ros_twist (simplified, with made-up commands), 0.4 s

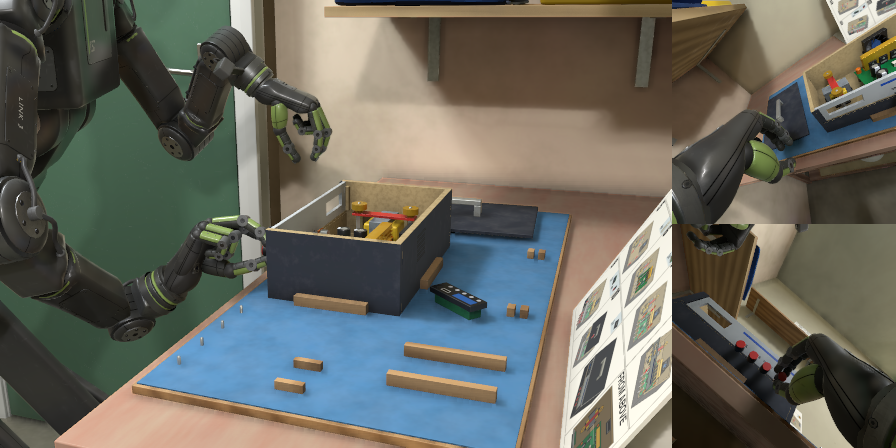R 353 -240 57, 96 -28 -1, 7 22 97, 9, tips 15 33 125, 24 57 126, 7 58 126, -10 42 58, -21 41 53. L 421 40 136, 17 -3 -98, -97 17 -18, 18, tips 15 -31 124, 24 -63 126, 6 -63 125, -10 -40 66, -22 -39 59. Base. Camera 384 -1222 390, 7 95 -29, 100 -7 -1

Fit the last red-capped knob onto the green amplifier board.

right_twist: {linear: {x: 0.013, y: -0.005, z: 0.001}, angular: {x: 0.00, y: 0.00, z: 0.00}}
right_gripper: {position: 0.000}
right_thumb: {thumb_x: 0.000, thumb_y: 0.000, thumb_z: 0.000}
right_index: {index_x: 0.000, index_y: 0.000, index_z: 0.000}
right_middle: {middle_x: 0.000, middle_y: 0.000, middle_z: 0.000}
right_ring: {ring_x: 0.000, ring_y: 0.000, ring_z: 0.000}
right_little: {little_x: 0.000, little_y: 0.000, little_z: 0.000}
left_twist: {linear: {x: 0.000, y: 0.000, z: 0.000}, angular: {x: 0.00, y: 0.00, z: 0.00}}
left_gripper: {position: 0.018}
left_thumb: {thumb_x: 0.000, thumb_y: 0.000, thumb_z: 0.000}
left_index: {index_x: 0.000, index_y: 0.000, index_z: 0.000}
left_middle: {middle_x: 0.000, middle_y: 0.000, middle_z: 0.000}
left_ring: {ring_x: 0.000, ring_y: 0.000, ring_z: 0.000}
left_little: {little_x: 0.000, little_y: 0.000, little_z: 0.000}
cmd_vel: {linear: {x: 0.000, y: 0.000}, angular: {z: 0.000}}
